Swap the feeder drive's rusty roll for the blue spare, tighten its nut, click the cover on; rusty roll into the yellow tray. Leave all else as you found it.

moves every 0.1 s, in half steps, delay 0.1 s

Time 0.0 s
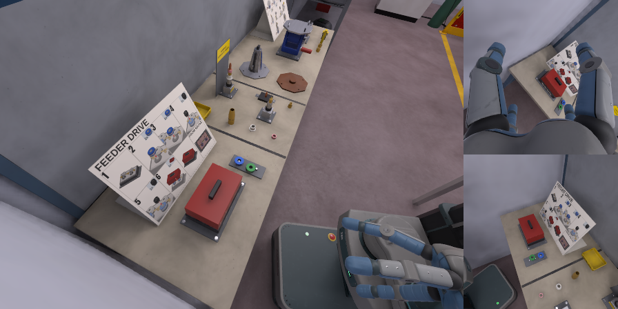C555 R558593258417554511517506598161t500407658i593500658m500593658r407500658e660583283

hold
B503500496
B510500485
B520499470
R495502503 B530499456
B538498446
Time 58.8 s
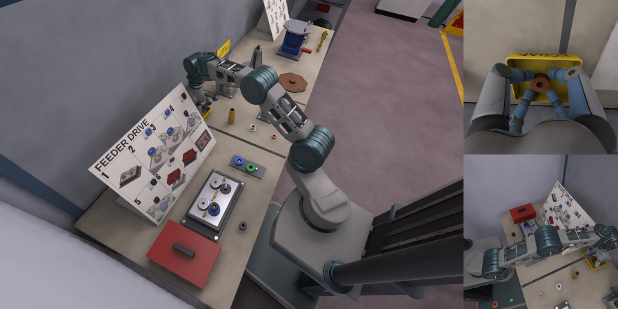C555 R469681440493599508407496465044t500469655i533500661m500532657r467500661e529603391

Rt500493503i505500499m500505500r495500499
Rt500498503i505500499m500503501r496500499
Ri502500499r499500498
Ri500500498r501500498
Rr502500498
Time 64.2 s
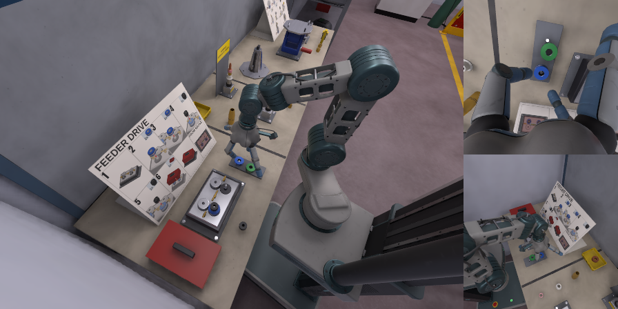C555 R521667371500600501413500451049t500466657i624500638m500534658r376500638e583567359

hold
hold
R498520499
R498542499
R498552499
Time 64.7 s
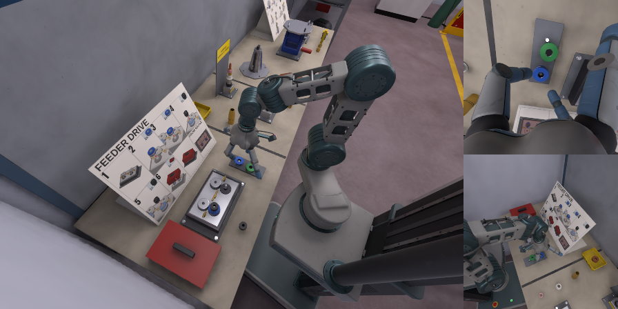C555 R521671371500600500413500451049t500466657i624500638m500534658r376500638e581567359

R498550499
R500540500500500500500
R500530500
R502516501
hold
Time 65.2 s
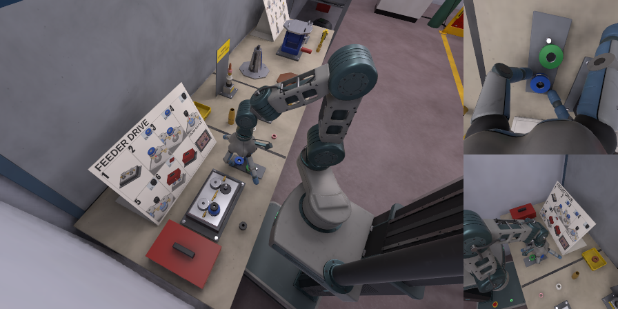C555 R520682371500600500413500451049t500466657i624500638m500534658r376500638e573568361

R500500500
hold
hold
Rt500505500m500495500
hold
Rt500505500m500495500
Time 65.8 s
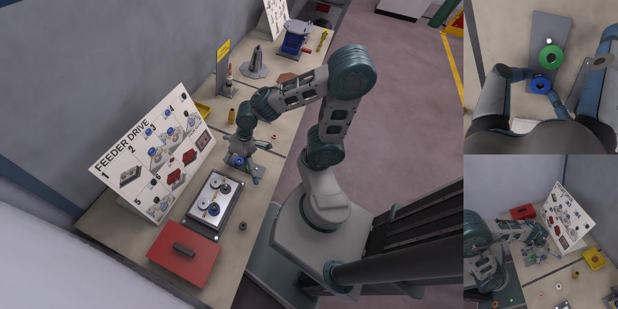C555 R520682371500600500413500451045t500468657i624500638m500532658r376500638e573568361

Rt500505500m500495500
Rt500505500m500495500
Rt500500499m500495500
Rt500504498m500493497
Rt500512494i497500503m500482491r503500503
Rt500520491i494500505m500472485r506500506
Rt500520490i493500506m500471484r507500506
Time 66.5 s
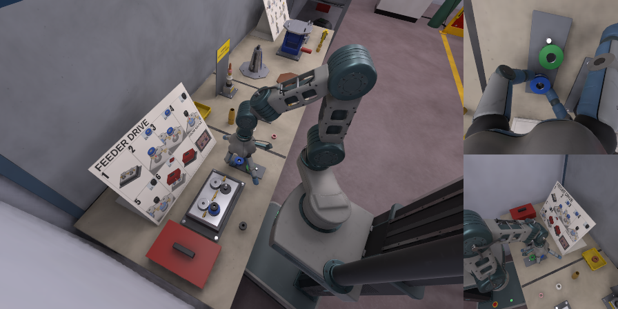C555 R520682371500600500413500451035t500472657i623500639m500526657r377500639e573568361

R500488500i493500506r508500506
R500470500t500519491i493500505r507500506
R500444500500498500500t500518492i493500505r507500505
R500418500500492500500i493500505m500471484r507500505
R498402493500484500500i493500505r506500504
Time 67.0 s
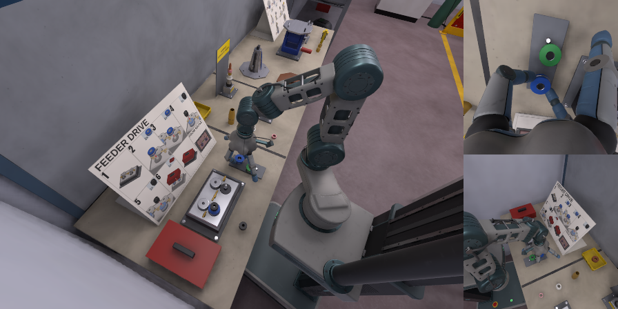C555 R520676371500600500413500450034t500474656i613500647m500526657r387500647e577567360

R492400480500474500500i493500505r506500504
R480422458501466498500
R469460427499462497500i499500500
R461488405499460497500i503500498
R457498398500460500500
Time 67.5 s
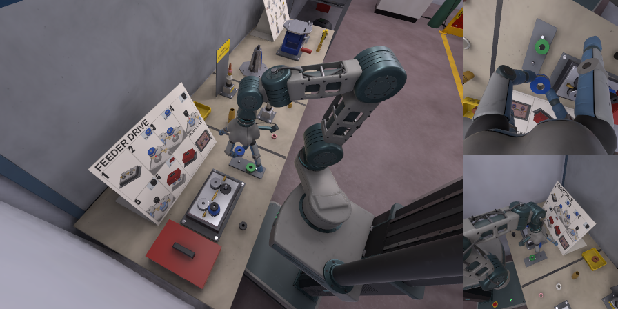C555 R517656363500600500428500431034t500474656i605500653m500526657r394500652e585567357

R457502398500462500500i499500501
R461510401498462499500
R469522421498470499500i499500500
R481536454499482502500i503500498
R493536483499492502500
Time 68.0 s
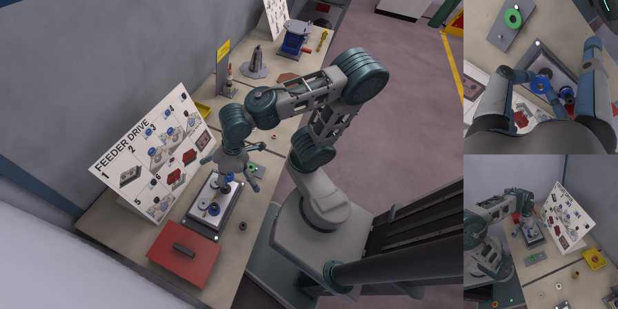C555 R507658337501600500454501411034t500474656i606500652m500526657r395500653e572567354

R499520497
hold
hold
hold
hold
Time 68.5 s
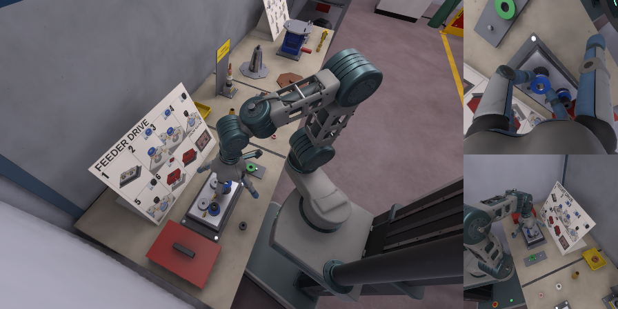C555 R506662335500600500458500409034t500474656i609500650m500526657r395500653e569567353

R500500500
R502502501
R502504501
R502506501
R502506501
R502508501
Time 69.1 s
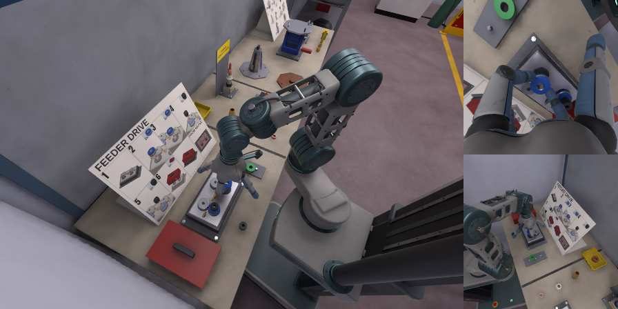C555 R506663335500600500457500410034t500474656i609500650m500526657r395500653e569567353

R500510500
R500510500
R500510500
R500508500
R500510500m500470483
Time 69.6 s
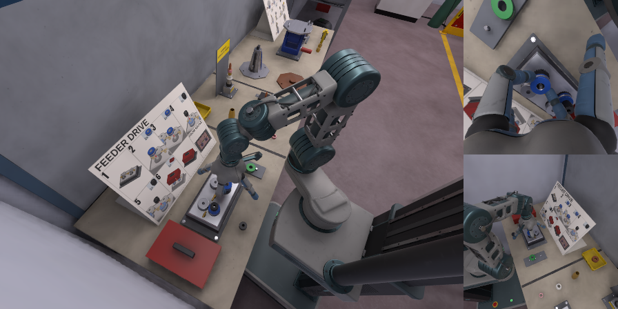C555 R507666335500600500457500410034t500474656i609500650m500526657r395500653e568567353

R500510500
R500510500
R502510501
R502510501
R502510501
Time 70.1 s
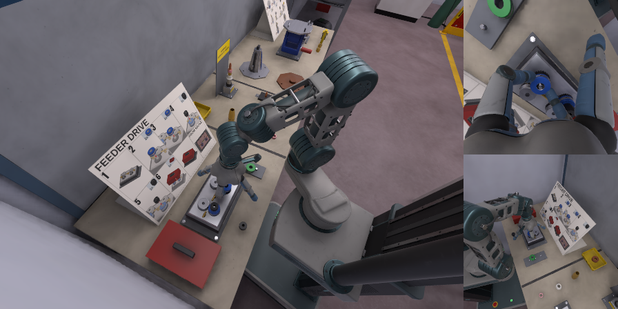C555 R506669335500600500457500410034t500474656i609500650m500526657r395500653e566567352

R502510501
R502510501
R502508501
hold
hold
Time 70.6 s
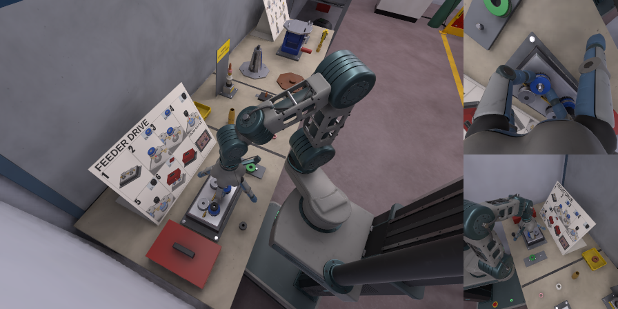C555 R506671335499600500457500410033t500474656i609500650m500526657r395500653e565567352

R500500500500500500500
hold
R500500500
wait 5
Rt500517493m500471484
Rt500508497m500486493
R502504501t500499500m500501500
R502504501501500498500t500498500m500503500
Rt500496500m500504500
Rt500496500m500503500
hold
Rt500499500i505500496m500503500r494500496
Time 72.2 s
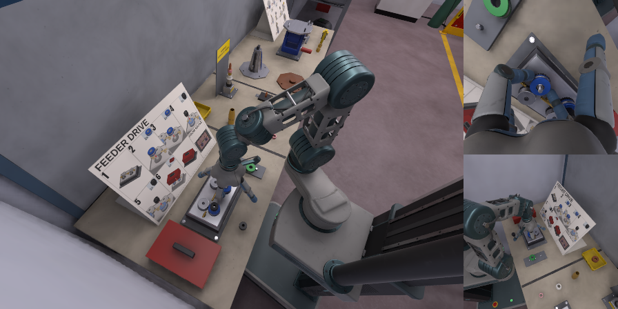C555 R507671335500600500457500410042t500469657i609500650m500530657r395500653e565567352

Rt500499500i510500493r490500493
Rt500499501i510500492m500502500r486500490
Ri509500492r487500490
R500486500m500501500r491500492
R500466500t500499500i505500495r494500495
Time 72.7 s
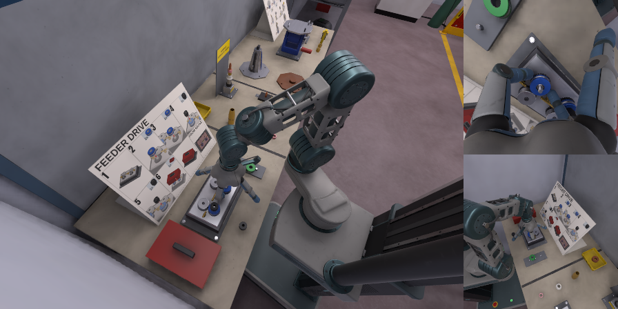C555 R507671335500600500457500410047t500467657i619500643m500533657r383500644e565567352

R504444493500496500500
R510428482500492500500r498500498
R519436462500484500500
R527460443500476500500r499500499
R528480440501474498500
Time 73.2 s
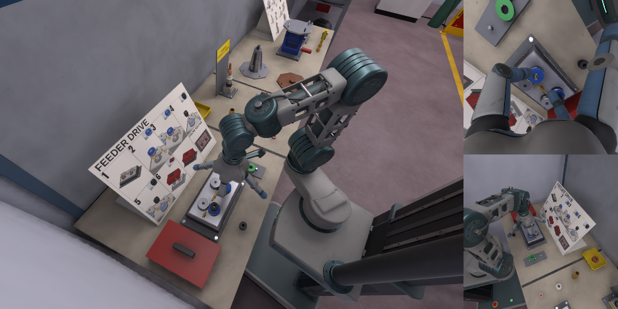C555 R509658331500600500463500407048t500466657i623500639m500533657r377500639e572567354

R522488452501478498500
R514494471498486499500
hold
hold
hold
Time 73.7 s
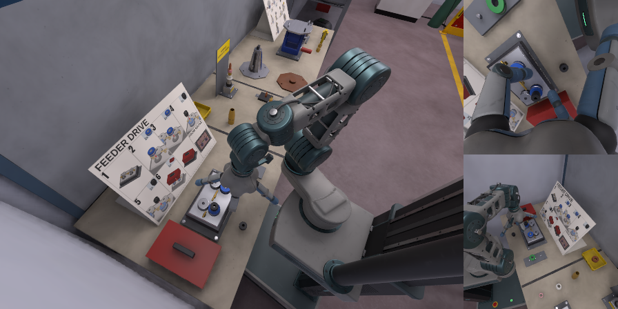C555 R514655321500600500478500402048t500466657i624500639m500533657r376500639e574567354

Rm500501501
Rt500490504i496500504m500510504r504500504
Rt500470506i486500511m500530506r514500511
Rt500454503i476500516m500544503r524500516
Rt500454497i474500515m500547497r526500515
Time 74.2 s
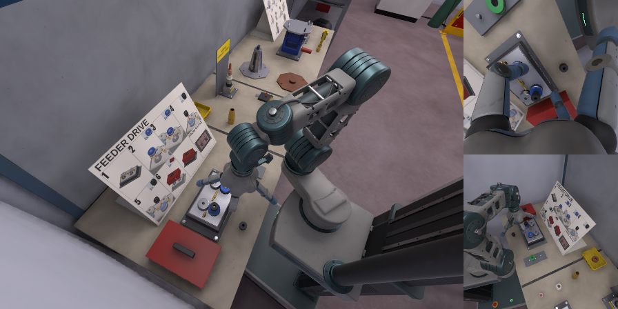C555 R514655321500600500478500403082t500448663i617500644m500549662r383500644e574567354

Rt500467494i481500510m500537494r519500510
hold
hold
hold
R510500482500492500500t500507500i492500501m500493500r508500501
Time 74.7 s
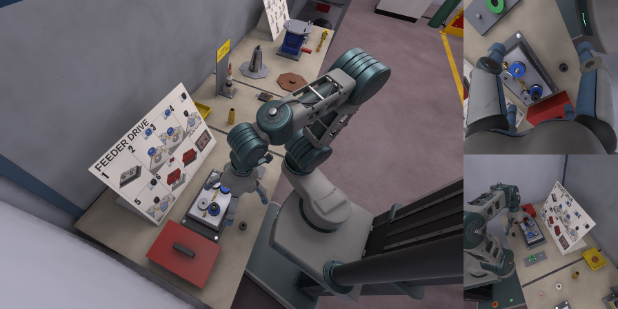C555 R514655321500600500478500403161t500407658i594500657m500593658r406500657e574567354

R519502462500482500500t500512500i487500500m500488500r513500500
R525504447500474500500t500511500m500488500
R527506442500472500500t500511499i490500499m500489499r510500499
R526514445500470500500t500511500i489500500m500489500r511500500
R522522452500468500500t500511500i488500500m500489500r512500500
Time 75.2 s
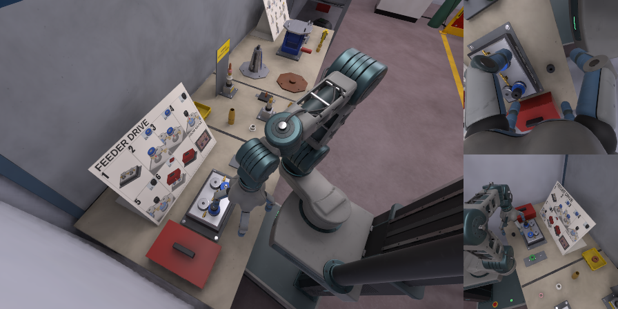C555 R519656310500600500496500400138t500422658i580500657m500579658r420500657e572567354

R515534467501466498500t500512500i488500500m500488500r512500500
R510544482501466498500t500511500i489500500m500489500r511500500
R504544493498472499500t500511500i488500500m500489500r512500500
R503536499498478499500t500512500i488500500m500489500r512500500
R500522500t500512500i488500500m500488500r512500500
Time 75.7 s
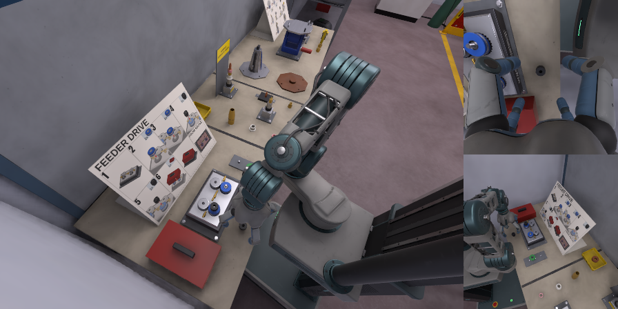C555 R522665304500600500524500403105t500439658i563500658m500563658r437500658e567567350

R500510500499496502500t500512500i488500500m500488500r512500500
Rt500512500i488500500m500488500r512500500
Rt500512500i488500500m500488500r512500500
Rt500513500i488500500m500488500r512500500
Rt500511500i487500500m500487500r513500500
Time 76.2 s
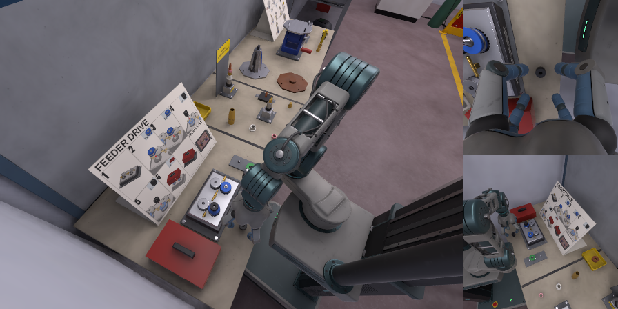C555 R522667304500600500528500404066t500460658i544500658m500544658r456500658e566567350

Rt500506500i488500500m500488500r512500500
Rt500506500i491500500m500491500r509500500
R500508500500494500500t500506500i494500500m500494500r506500500
R500518500500488500500i494500500m500494500r506500500
R500536500500482500500t500505498i491500497m500491497r509500497
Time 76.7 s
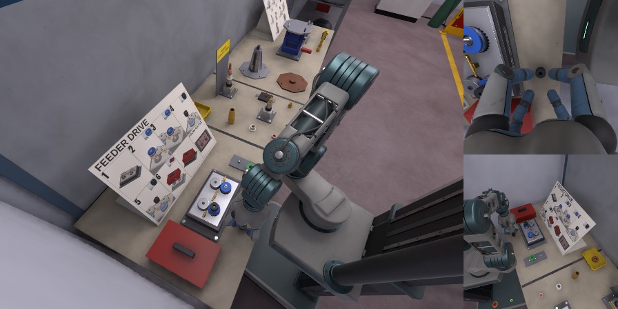C555 R522669304500600500530500405043t500470658i532500658m500532658r468500658e566567349

R500550500500480500500t500501500i497500500m500497500r503500500
R500552500500486500500
R500544500500494500500m500502501
R500534500500498500500e487508481
R500526500e494508486
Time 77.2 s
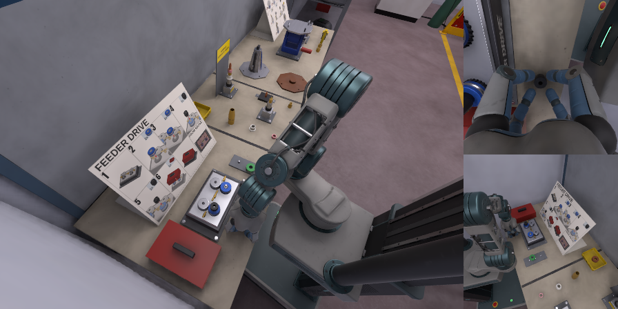C555 R522681304500600500541500409038t500472658i528500658m500528658r472500658e559567342

R501514503
hold
hold
R500500500
hold
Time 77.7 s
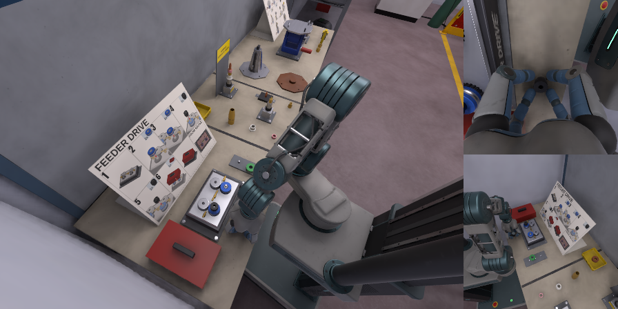C555 R522683304500600500541500409038t500472658i528500658m500528658r472500658e559568341

Rt500506500i494500500m500495500r506500500
hold
Rt500506500i494500500m500495500
Rt500506500i494500500m500495500r506500500
Rt500506500i494500500m500495500r506500500
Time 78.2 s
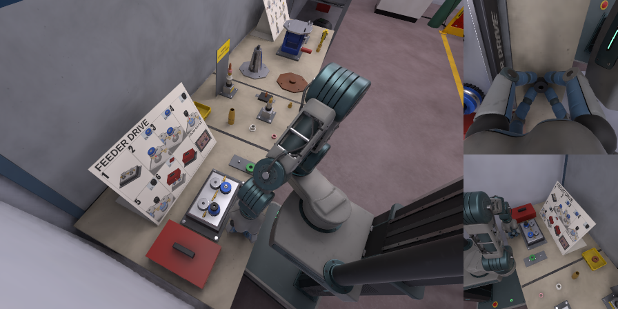C555 R522683304500600500541500409027t500478658i523500658m500524658r477500658e559568341

Rt500501500i499500500m500498500r501500500
Rt500510495i485500492m500485493r515500492
Rt500520488i470500481m500470482r530500481
Rt500528482i459500470m500460471r541500470
Rr539500471
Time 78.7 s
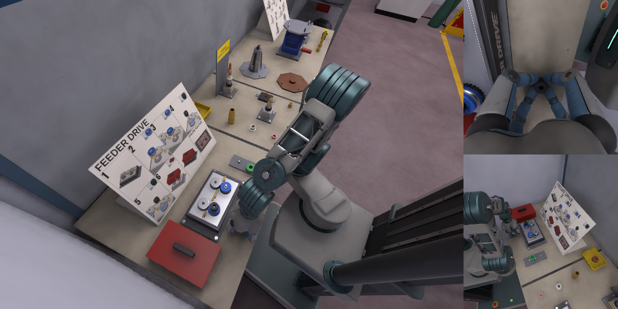C555 R522683304500600500541500409022t500481657i520500657m500521657r480500657e559568341

R500490500500498500500
R500470500500494500500
R500444500500488500500
R500420500500482500500
R499408504500478500500
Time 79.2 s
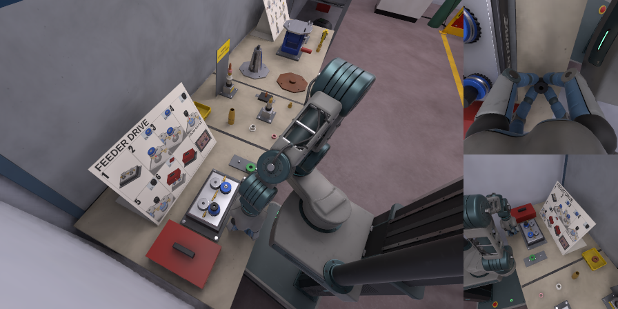C555 R522672304500600500548500412021t500481657i520500657m500521657r480500657e564567347

R494404511500476500500
R484420531501472498500
R470454560503468499500
R458484583502468501500
R453498592500468500500
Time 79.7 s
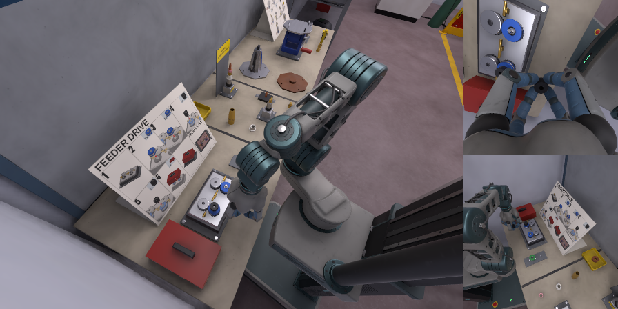C555 R518656313500600500567500426021t500481657i520500657m500521657r480500657e571567354

R455502593500468500500
R457508589502470501500
R464518572502476501500
R480530544502486501500
R490532518501494503500
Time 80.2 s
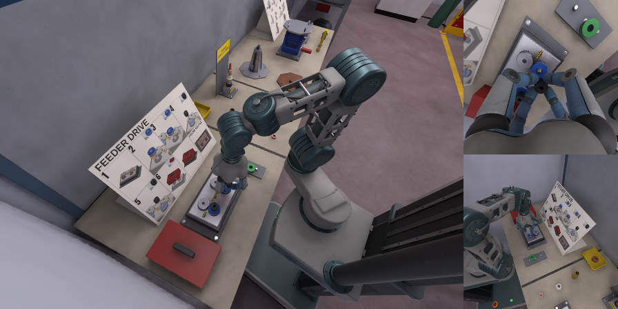C555 R507659334501600499583499445021t500481657i520500657m500521657r480500657e571567353

hold
hold
R500500500500500500500
hold
hold
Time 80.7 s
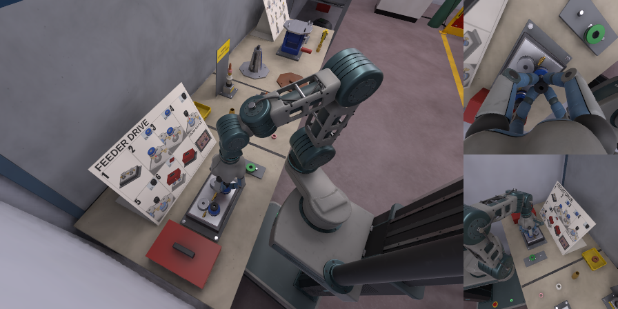C555 R506662335500600500584500446021t500481657i520500657m500521657r480500657e569567353

hold
R500502500
R498506499
R498510499
R500510500
R500510500
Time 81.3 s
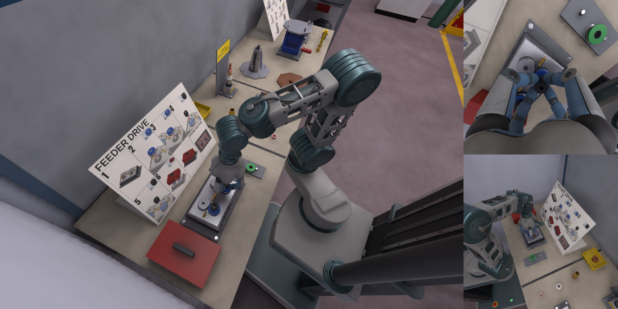C555 R506664335500600500584500446021t500481657i520500657m500521657r480500657e568567353

R500512500
R500512500
R500510500
R500500500
hold
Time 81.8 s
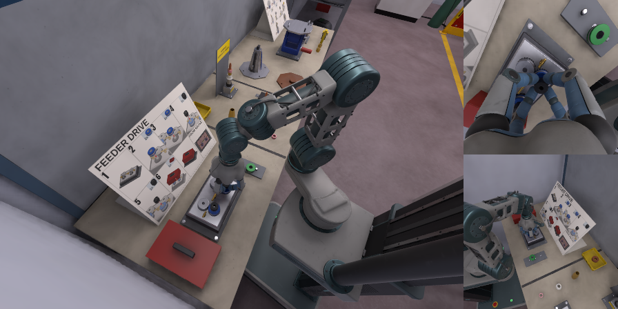C555 R506665335500600500584500446021t500481657i520500657m500521657r480500657e567567353

Rt500525484i461501471r538501472
hold
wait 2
R500500500500544500500
R500502500500588500500
R501502498502606501500
